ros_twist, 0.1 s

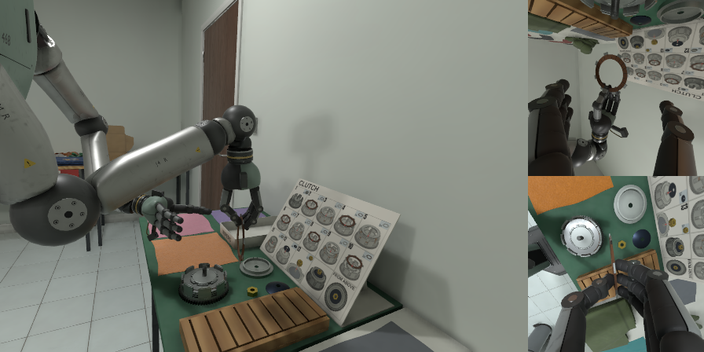R 550 -87 223, 11 5 -99, 96 -26 9, 0, tips 0 -10 144, 23 7 146, 0 6 147, -23 7 146. L 458 34 191, 71 -69 -10, 70 72 -1, 126, tips 0 76 145, 23 -74 146, 0 -74 146, -23 -74 147. Base. Camera 296 -658 458, 46 86 -19, 89 -46 7

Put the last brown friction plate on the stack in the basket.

right_twist: {linear: {x: 0.004, y: 0.021, z: 0.010}, angular: {x: 0.13, y: 0.02, z: -0.46}}
right_gripper: {position: 0.000}
right_thumb: {thumb_x: 0.000, thumb_y: 0.000, thumb_z: 0.000}
right_index: {index_x: 0.000, index_y: 0.000, index_z: 0.000}
right_middle: {middle_x: 0.000, middle_y: 0.000, middle_z: 0.000}
right_ring: {ring_x: 0.000, ring_y: 0.000, ring_z: 0.000}
left_twist: {linear: {x: 0.000, y: 0.000, z: 0.000}, angular: {x: 0.00, y: 0.00, z: 0.00}}
left_gripper: {position: 0.126}
left_thumb: {thumb_x: 0.000, thumb_y: 0.000, thumb_z: 0.000}
left_index: {index_x: 0.000, index_y: 0.000, index_z: 0.000}
left_middle: {middle_x: 0.000, middle_y: 0.000, middle_z: 0.000}
left_ring: {ring_x: 0.000, ring_y: 0.000, ring_z: 0.000}
cmd_vel: {linear: {x: 0.000, y: 0.000}, angular: {z: 0.00}}
